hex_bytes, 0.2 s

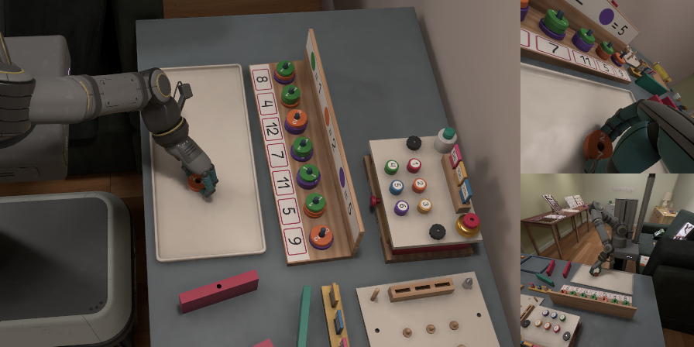R -44 1204 696, 0 100 0, 72 0 -69, 34, tips 12 16 104, 18 63 105, 3 62 105. Base. Camera 1226, 5 86 51, 100 -6 0

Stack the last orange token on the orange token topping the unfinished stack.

82B89C720800800800C478008008008008008007FF7F2806800800800
